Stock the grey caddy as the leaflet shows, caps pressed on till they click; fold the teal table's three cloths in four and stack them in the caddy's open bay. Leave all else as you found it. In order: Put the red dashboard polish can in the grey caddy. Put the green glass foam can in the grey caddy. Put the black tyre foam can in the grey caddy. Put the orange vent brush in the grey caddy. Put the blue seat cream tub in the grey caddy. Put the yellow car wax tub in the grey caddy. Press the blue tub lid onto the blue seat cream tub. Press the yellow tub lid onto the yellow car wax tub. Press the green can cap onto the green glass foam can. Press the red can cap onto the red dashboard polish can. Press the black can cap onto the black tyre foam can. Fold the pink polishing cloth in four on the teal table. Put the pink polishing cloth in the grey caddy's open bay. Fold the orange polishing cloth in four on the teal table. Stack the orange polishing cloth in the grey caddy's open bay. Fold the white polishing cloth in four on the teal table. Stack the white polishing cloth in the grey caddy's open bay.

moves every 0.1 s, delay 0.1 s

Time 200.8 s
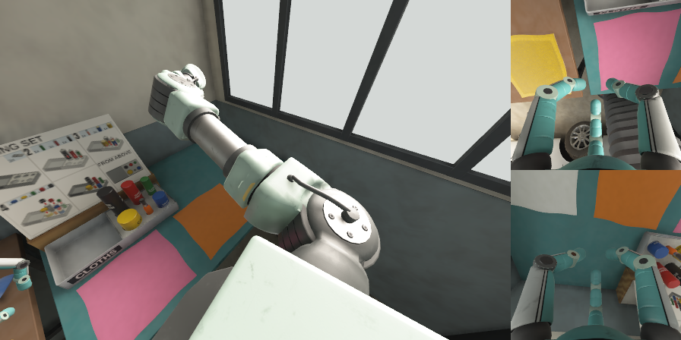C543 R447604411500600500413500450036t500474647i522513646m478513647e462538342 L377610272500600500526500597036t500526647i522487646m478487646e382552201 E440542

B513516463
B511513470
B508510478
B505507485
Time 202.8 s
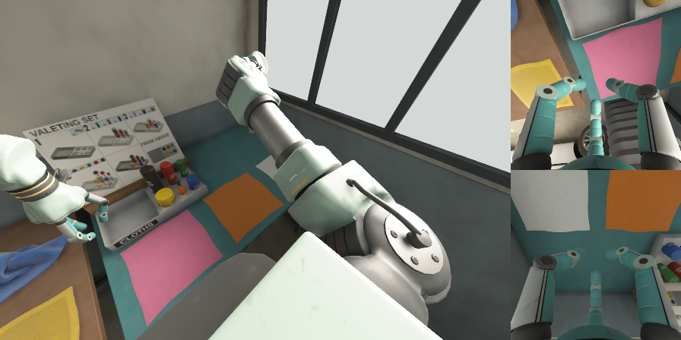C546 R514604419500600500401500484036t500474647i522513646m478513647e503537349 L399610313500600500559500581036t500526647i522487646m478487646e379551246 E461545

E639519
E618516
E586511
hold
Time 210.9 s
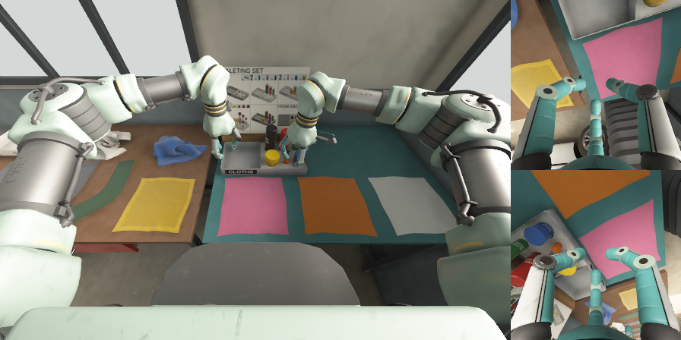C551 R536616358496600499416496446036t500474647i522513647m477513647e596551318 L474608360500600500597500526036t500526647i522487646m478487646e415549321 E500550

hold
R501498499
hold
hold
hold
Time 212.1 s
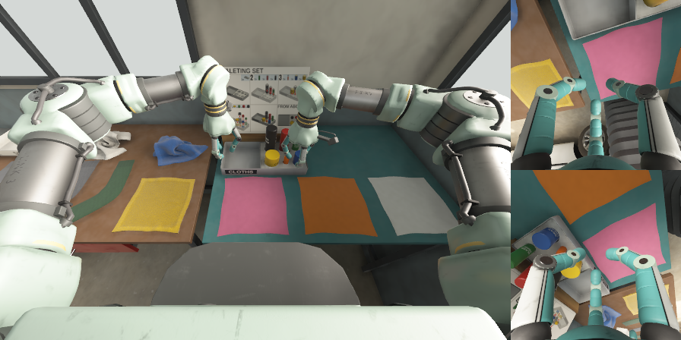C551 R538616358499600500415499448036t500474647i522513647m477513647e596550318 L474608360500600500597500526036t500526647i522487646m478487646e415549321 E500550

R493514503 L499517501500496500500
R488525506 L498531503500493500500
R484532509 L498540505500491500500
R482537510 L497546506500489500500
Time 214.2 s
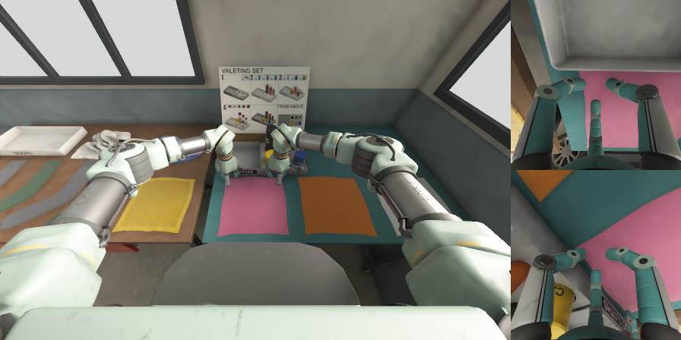C551 R525661369499600500415499447036t500474647i522513647m477513647e574579322 L472661368500600500585500552036t500526647i522487646m478487646e423583320 E500550

hold
L501498499
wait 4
R500500499 L501500499
R500502499 L501501499
R500504500 L501504500
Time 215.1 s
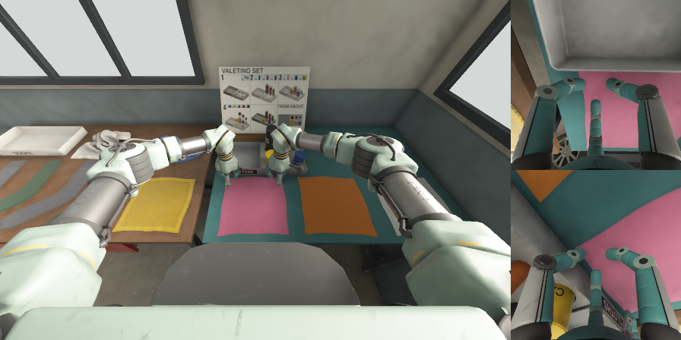C551 R525661369499600500415499448036t500474647i522513647m477513647e574579322 L472661368500600500585500552036t500526647i522487646m478487646e424583320 E500550

R500505500 L501505500
R500505500 L501506500
R500505500 L501505500
R500504500 L500504499
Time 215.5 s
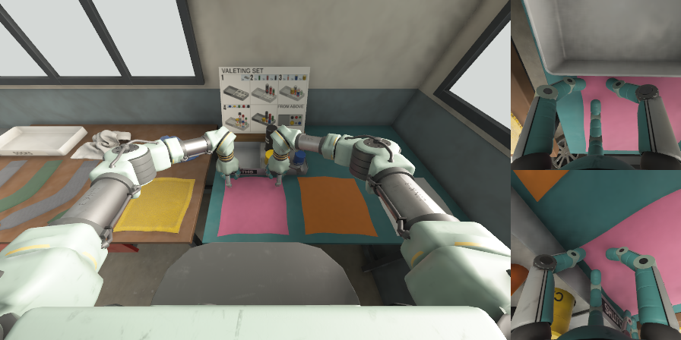C551 R525663370499600500415499448036t500474647i522513647m477513647e573581322 L472663368500600500585500552036t500526647i522487646m478487646e425584320 E500550

L500502499
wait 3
R501500498 L500499499
L500500499
R501501498 L500501499
hold
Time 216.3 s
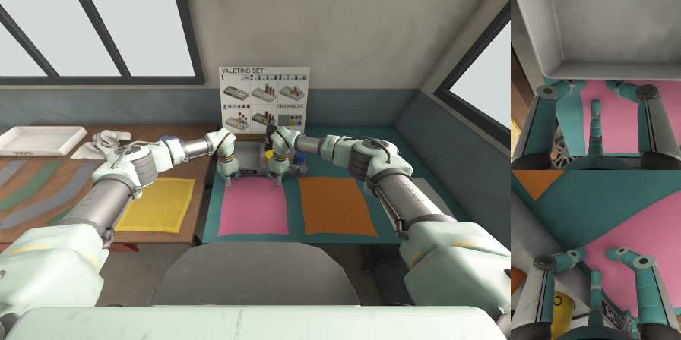C551 R525664370499600500415499447036t500474647i522513647m477513647e573582322 L472664369500600500585500552036t500526647i522487646m478487646e425585320 E500550

R500501499500500499500 L500501499
hold
hold
Rt500500499
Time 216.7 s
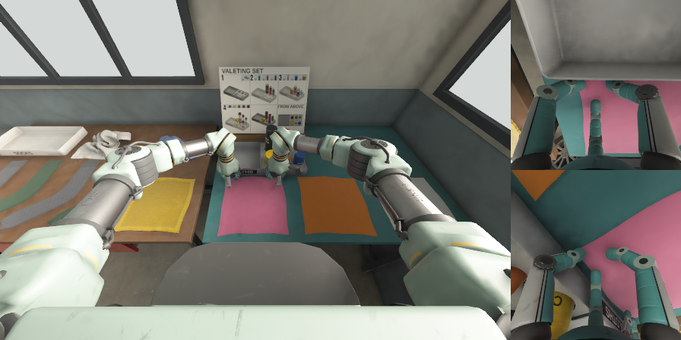C551 R525664370500600500415500447036t500474647i522513647m477513647e572582323 L473664369500600500585500552036t500526646i522487646m478487646e426585320 E500550

Li501501500m499501500
Li501501501m499501501
R500501498t500504500i496498500m504498500 L501501498t500495500i497503500m503503500
R499501497t500503501 L502501497m504502500
R498501495t500503501i496498500m504498500 L503501496t500495500i496502500m504502500
R498501494t500504500i496498500m504497500 L503501494t500495500i496502500m504502500e504505500
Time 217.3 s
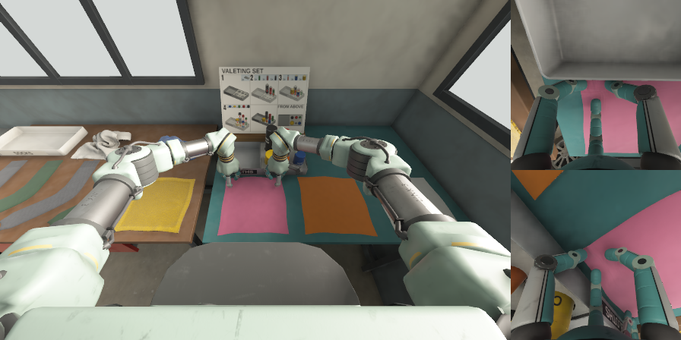C551 R525664370500600500415500447031t500477646i520511647m479512647e572582323 L473664369500600500586500552030t500523647i520489646m480488646e426585320 E500550

R498501494t500505500i496498500m504497500 L503501494t500495500i496502500m504502500e504506499
R497501494t500505500i496498500m504497500 L503501494t500495500i496502500m504503500
R497500494t500505500i496498500m504498500 L503501494t500495500i496502500m504503500
R497501494t500505500i496498500m504497500 L504501494t500495500i496502500m504503500
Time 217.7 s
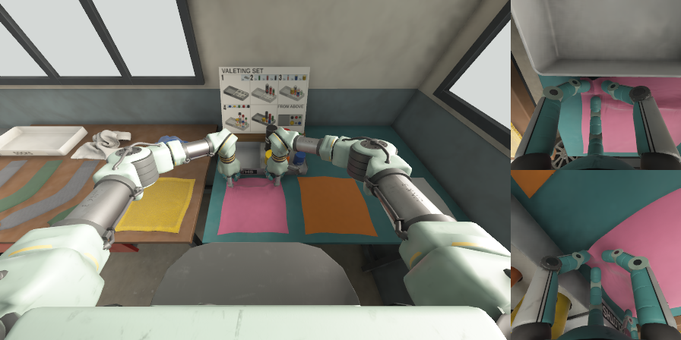C551 R524664369500600500415500448021t500482647i516509647m483510647e572582322 L474664368500600501586500552020t500518647i516491646m484491646e426586319 E500550

R497500494t500505500i496498500m504498500 L504501494t500495500i496502500m504503500
R497500494t500505500i496498500m504498500 L504501494t500495500i496502500m504503500
R497500494t500505500i496497500m505498500 L503501494t500495500i496502500m504503500
R497500494t500505500i496497500m504498500 L503501494t500495500i496502500m504503500
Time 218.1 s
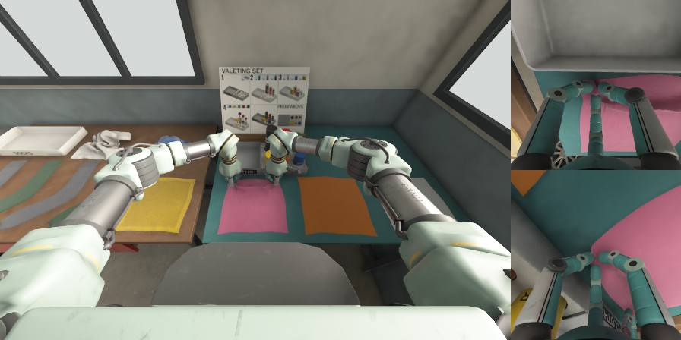C551 R523664368500600500415500447011t500488646i511507647m487508647e572582322 L475664367500600500585500552010t500512647i512493647m489493647e426586319 E500550

R497500495t500505500i496497500m505497500 L503501494t500494500i496503500m505503500
Rt500505500i495497500m505497500 Lt500494499i495503499
R499501497t500501499i498499499m505497499 Lt500498499i498501499m506503499
Rm506497499 Lt500488494i486508492m513508492
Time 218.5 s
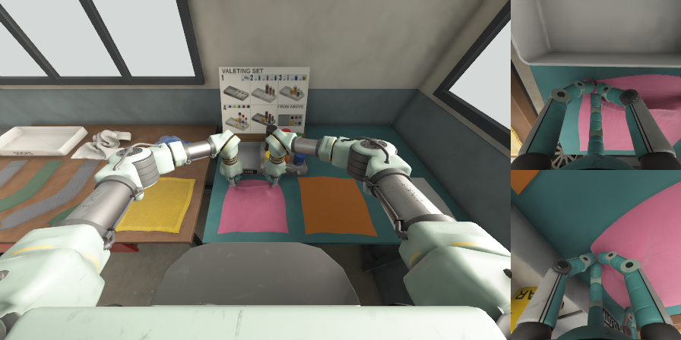C551 R522664367500600500415500447005t500491648i509506648m490505648e572582323 L476664366500600501585500552005t500509648i511493648m491495648e426586320 E500550

Rm506497499 Lt500480488i476514483m523514483
Rm506497499 Lt500473482i468518474m530518473
Rt500506497i492495496m507497496 Lt500474483m530517475
Rt500515492i481489488m517491487
Rt500522486i472484478m526486478 Li469518475
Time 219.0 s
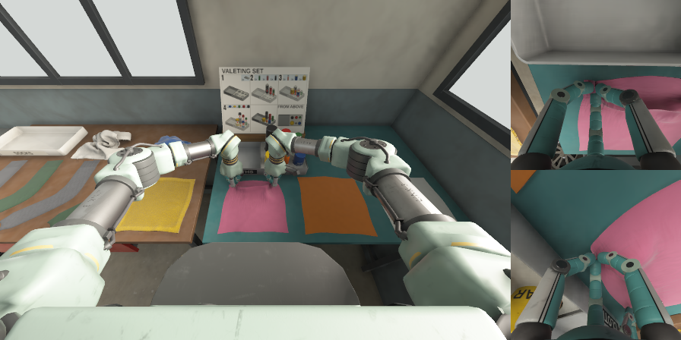C551 R522664367500600500415500447002t500491647i510506648m495502647e572582323 L477664366500600500586500552003t500507647i510494647m493496647e426586320 E500550

Rt500524484i470482475m526485477
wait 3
R501498498 L500499498
R501495498 L499495498
R501490497 L499491497
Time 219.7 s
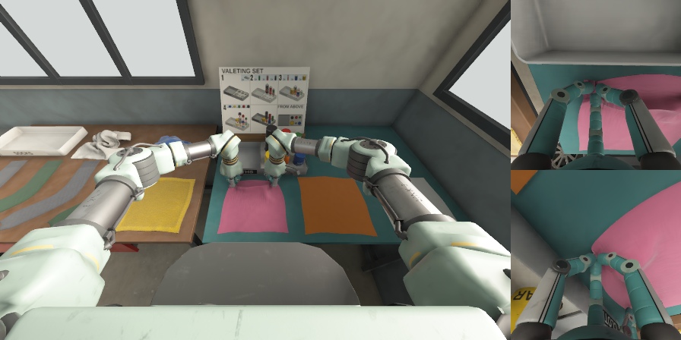C551 R522664367500600500415500447000t500492646i508506647m497502645e572582322 L477664365500600500586500552003t500507647i510494647m493496647e426586320 E500550

R500486495 L499487495500499500500
R500484493i475481478 L500484493
R500484490 L500484491
R500485489 L500484490
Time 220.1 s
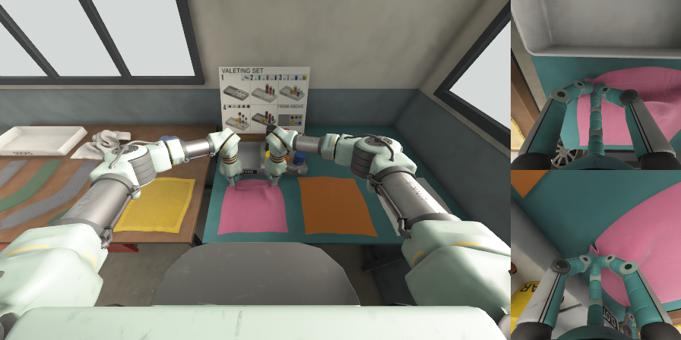C551 R522661365500600500415500447000t500492646i504507646m497501645e574580322 L476660364500600500585500552002t500507647i511494647m494496647e424584319 E500550

R501485489 L500486489
R501486491 L501487490
R501488492 L500488491
R500491493 L500490493
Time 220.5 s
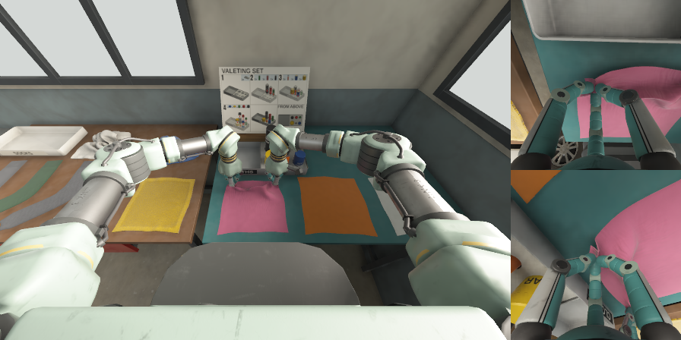C551 R522656362500600500415500448000t500492646i504507646m496501645e577577322 L477656361500600500585500553002t500507647i511494647m494496647e422582319 E500550

R500493494 L500493495
L500496496
hold
L500498498
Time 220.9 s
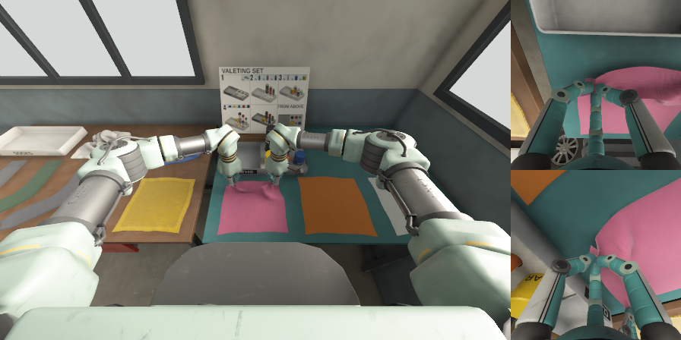C551 R522654361500600500415500447000t500492646i504507646m496501645e578576322 L476654360500600500585500553002t500507647i511494647m494496647e420580319 E500550

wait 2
R500495496502500500500 L500495497501500500500
R500492494503500500500 L500492494503500500500
R500487491505500501500 L500487490505500500500
R500484488507500501500 L500484487507500500500
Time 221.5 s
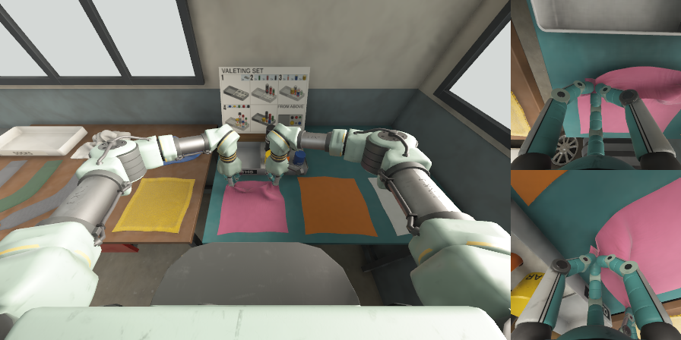C551 R522654360500600501415501448000t500492646i504507646m496501645e579575322 L476654359500600501585500553002t500507647i511494647m494496647e420580319 E500550

R500481486508500500500 L500481486508500500500
R500481485508500500500 L500481485508500500500
R500482484508500500500 L500481485508500500500
R500483484508500500500 L500483484508500500500
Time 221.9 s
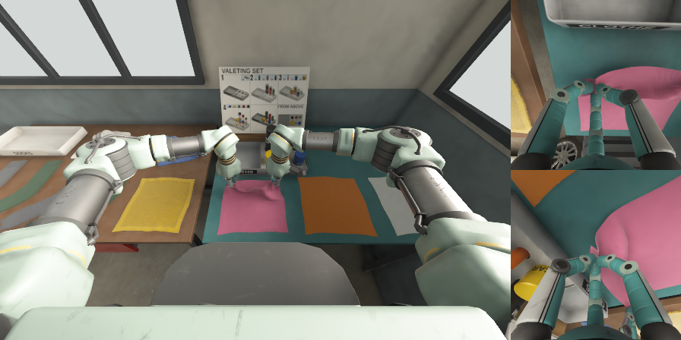C551 R522648357500600509415505448000t500492646i504507646m496501645e584572322 L477648356500600509585495552002t500507647i511494647m494496647e415578318 E500550

R500485482508500500500 L500485482508500500500
R500486481508500500500 L500487481508500500500
R501488480508500501500 L501488479508500500500
R501489479508500501500 L501490478508500501500
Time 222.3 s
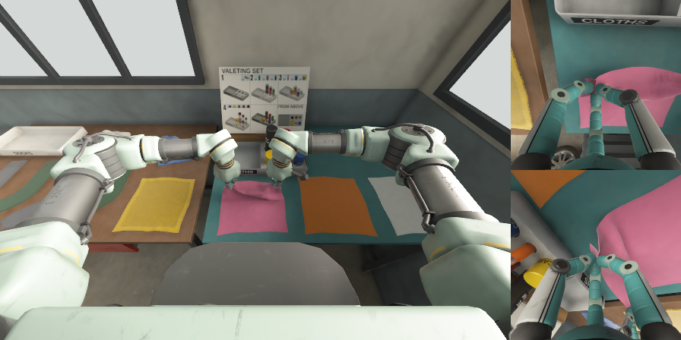C551 R522644352500598518415509448000t500492646i504506646m496501645e588570321 L477644351500598518585491552002t500507647i511494647m493496647e411575317 E500550

R501491478508500500500 L501491477508500501500
R500493477508500500500 L501492477508500501500
R500494478507500500500 L501493478507500500500
R500495480506500500500 L500494481506500500500
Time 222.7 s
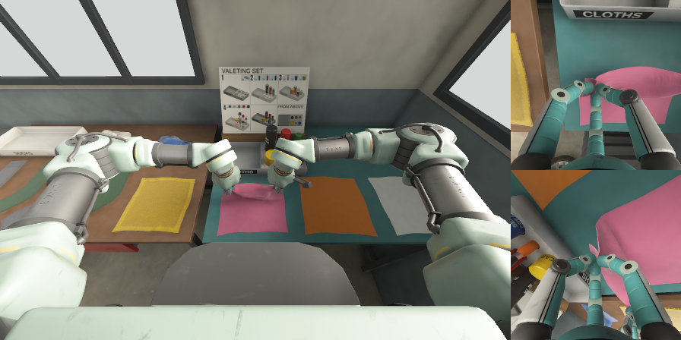C551 R522641346499596527415514449000t500492646i504506646m496501645e591569320 L477641344499596527585487551002t500507647i511494647m493496647e409574317 E500550

R500495485505500500500 L500495485505500500500e499495501
R501496489 L500497489e500492502
R501497493502500500500 L500498493502500500500
hold
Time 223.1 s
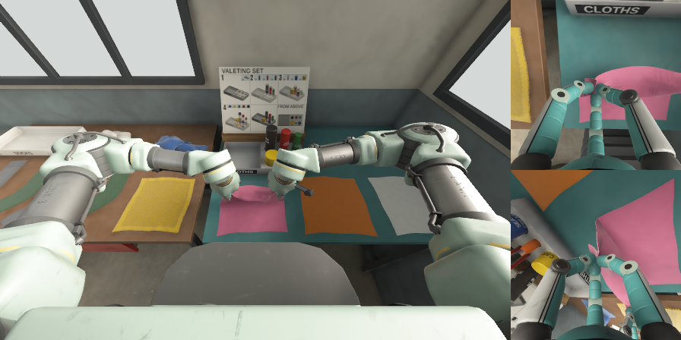C551 R522639341499594533415517450000t500492646i504506646m496501645e591568320 L477639339499594533585484550002t500507647i511494647m493496647e409572317 E500550

R500499498
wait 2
L500498499
R500498498 L500498498
R501497497 L499497497
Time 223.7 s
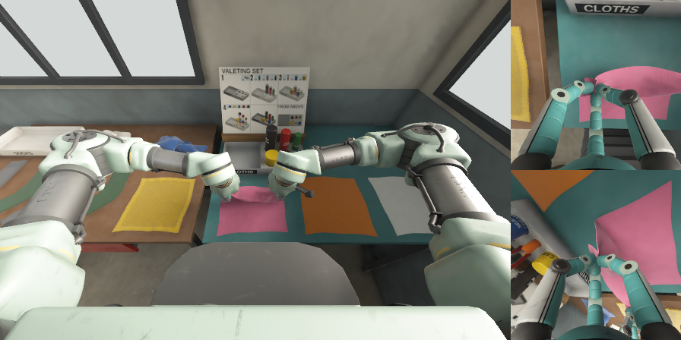C551 R523639340499594534415517450000t500492646i504506646m496501645e591568319 L477639339499594534585483550002t500507647i511494647m493496647e409572317 E500550

R503496496 L497496496
R504494495 L495494494
R505494493 L494493493
R505493492 L494493492
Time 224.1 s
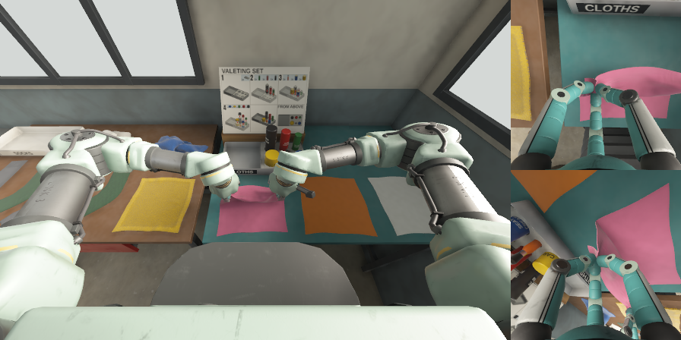C551 R523639340499594534415517450000t500492646i504506646m496501645e592568319 L476639338499594534585483550002t500507647i511494647m493496647e408571317 E500550

R505493493 L495494493
R505494494 L495494493
R504495495 L496495494
R503496496 L497496495
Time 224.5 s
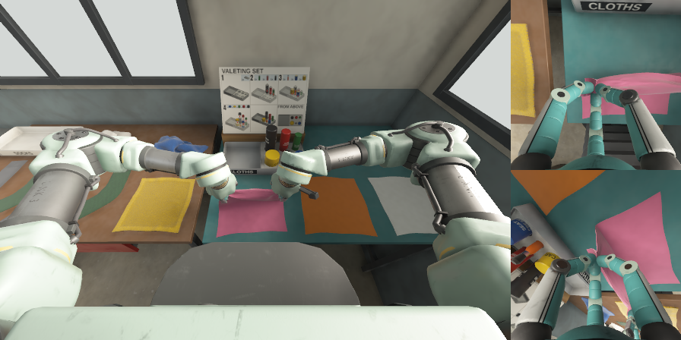C551 R525637338499594534415517450000t500492646i504506646m496501645e594567319 L474637336499594534585483549002t500507647i511494647m493496647e406570316 E500550

R502497496 L498497497
hold
hold
hold
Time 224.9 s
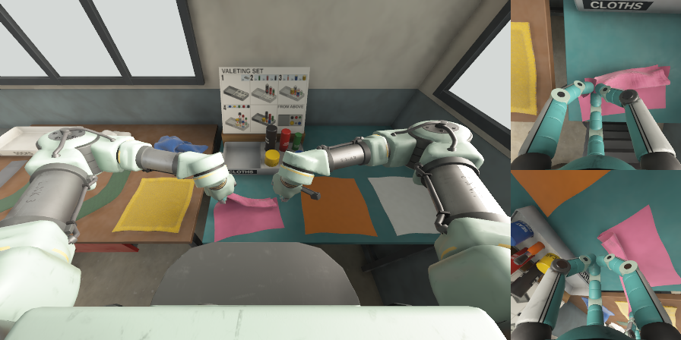C551 R526636337499594534415517450000t500492646i504505646m496500645e595566318 L474636335499594534585483550002t500507647i511494647m493496647e405569316 E500550

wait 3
R499499500
R496503503t500520487i479485481m522489481
R491509508t500508494i492492492m509497492
R485516513t500496499i506500499m495506500
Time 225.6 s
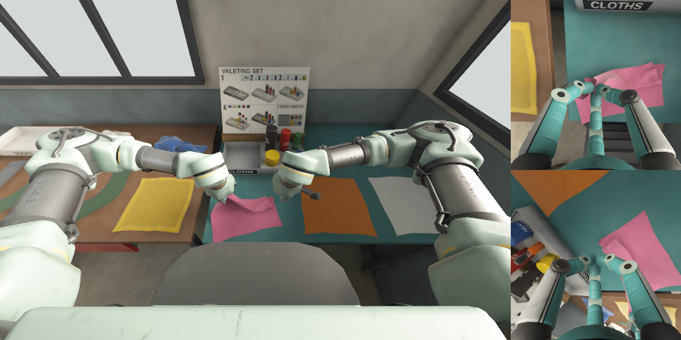C551 R525636337499594534415517450000t500492646i504505646m496500645e594566319 L474636335499594534585483550002t500507647i511494647m493496647e405569316 E500550

R480522518t500492500i510502501m491509502
R477525520i509502502m491508503
R476527521i505502502m494504502
R477528520
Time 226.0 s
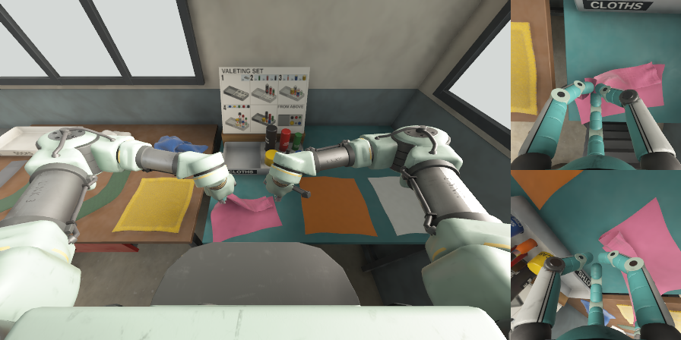C551 R520643342499594534415517450013t500485646i512507646m489508646e588571320 L474636335499594534585483550002t500507647i511494647m493496647e405569316 E500550

R479529519
R483530514t500501501i499500500m500499500
R488528509
R493523504t500501500
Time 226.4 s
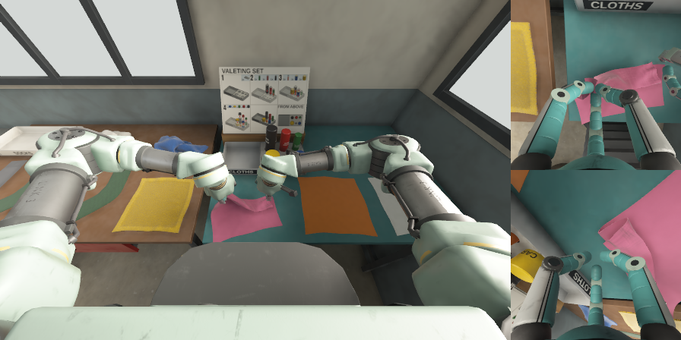C551 R513653349499594533415517450016t500484646i514507647m487509647e581579321 L474636335499594534585483550002t500507647i511494647m493496647e405569316 E500550

R496517501
R499510500t500501500i499500500m501499500
R500504499
hold
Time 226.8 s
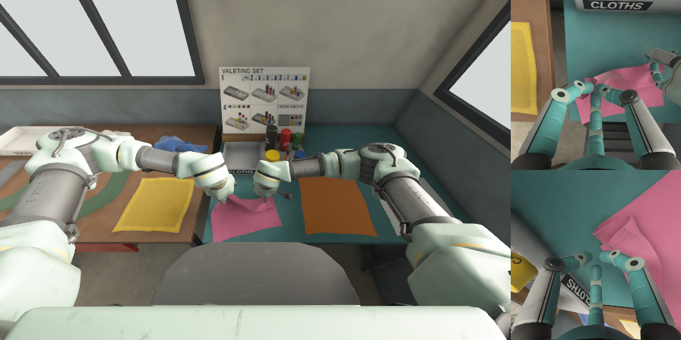C551 R511660350499594534415517450014t500485647i513507647m487508647e578584321 L474636335499594534585483550002t500507647i511494647m493496647e405569316 E500550

hold
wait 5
R501500499
R501501500
R501504500
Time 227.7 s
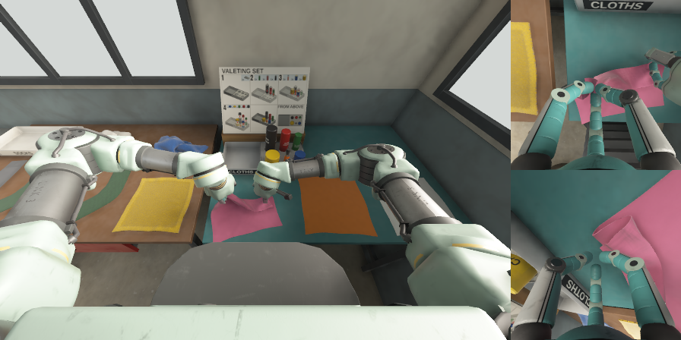C551 R511660350499594534415517450013t500486647i513507647m488507647e578584321 L474636335499594534585483550002t500507647i511494647m493496647e405569316 E500550

R501505500
R500506499e497503500
R500505499e496498502
R500504499e496495503
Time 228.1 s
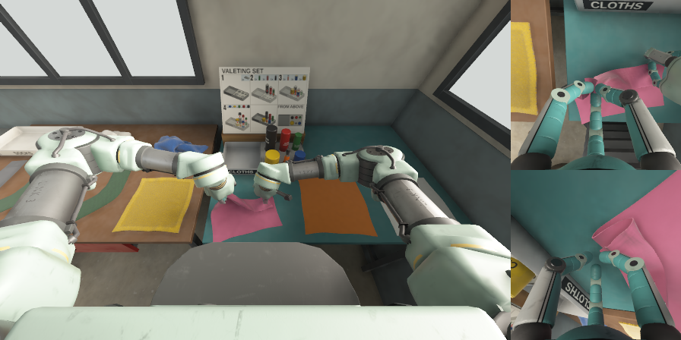C551 R511662350499594534415517450013t500486647i513507647m488507647e578585320 L474636335499594534585483550002t500507647i511494647m493496647e405569316 E500550

R500502499e496494503
hold
hold
hold
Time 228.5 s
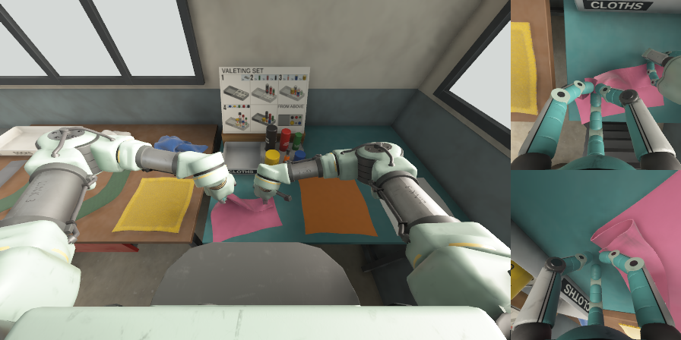C551 R511663350499594534415517450013t500486647i513507647m488507647e577583321 L474636335499594534585483550002t500507647i511494647m493496647e405569316 E500550

R502499501 L501501501
R504499504 L501503505499500500500
R506499507 L501505509497500500500
R508499509 L502507513496500500500
R509499511 L502508515495500500500
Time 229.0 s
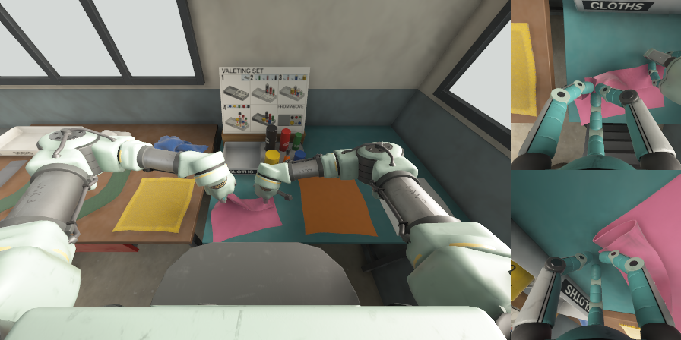C551 R512663352499594534415517450013t500486647i512507647m488507647e577583321 L474637336499595533585484550002t500507647i511494647m493496647e406570316 E500550

R509499512 L502508516495500500500
R509498512 L502508516495500500500
R509498511 L502508516495500500500
R509498511 L502509515495500499500
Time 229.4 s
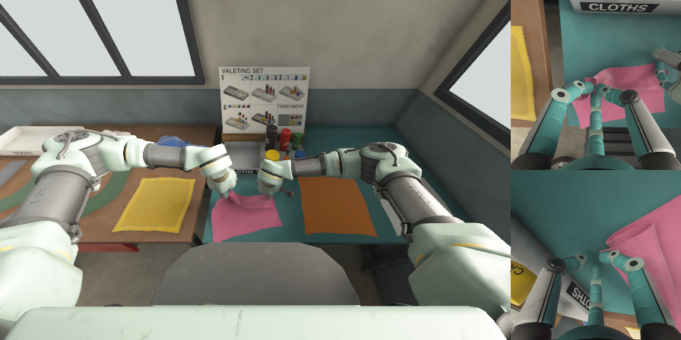C551 R514663355499594534415517450013t500486647i512507647m488507647e579583321 L474640341499596527585487551002t500507647i511494647m493496647e406571316 E500550

R509499511 L502509516495500499500
R509499511 L502509516496500499500
R509499512 L502508515496500500500
R508498510 L502507514496500500500
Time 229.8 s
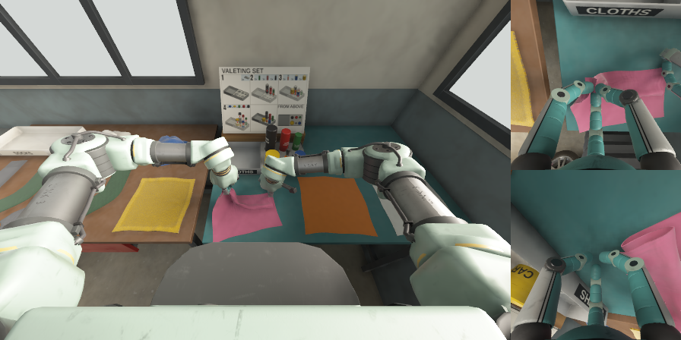C551 R517663359499594534415517450013t500486647i512507647m488507647e581582320 L475643347500598521585489551002t500507647i511494647m493496647e408573316 E500550

R507498509 L502506512496500500500
R505498506 L502505509497500500500
R504499504 L501503506498500500500
R503499502 L500501503
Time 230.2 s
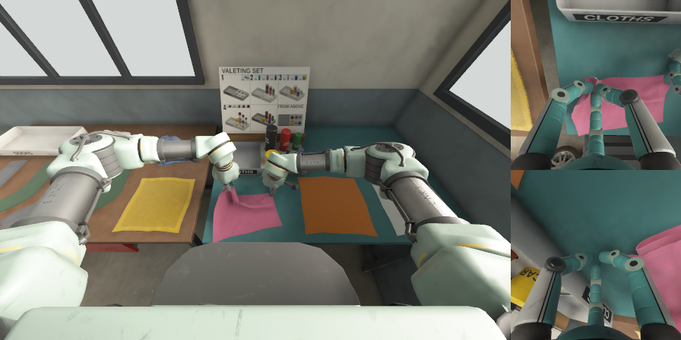C551 R519663362499594534415517450013t500486647i512507647m488507647e582582320 L475646351499599517585491552002t500507647i511494647m493496647e411574317 E500550

L500500501
hold
hold
hold
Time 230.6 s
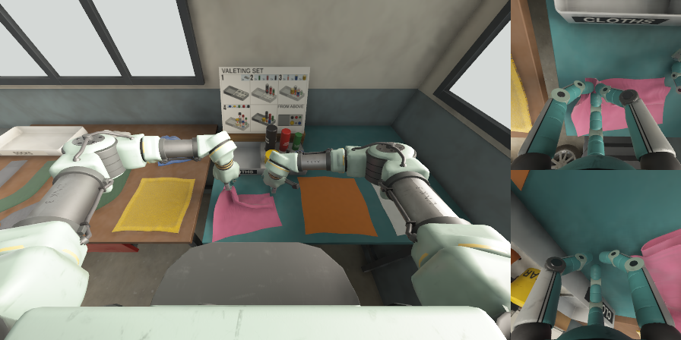C551 R520663364499594534415517450013t500486647i512507647m488507647e582582320 L475647352500599516585492552002t500507647i511494647m493496647e411575318 E500550

R499496498499497499500t500492500i507504500m493504500
R497493497498492498500t500484500i514508500m486508500
R495489496496487496500t500485500i514508500m486508500
R494486495494483495500
R493485495493481494500
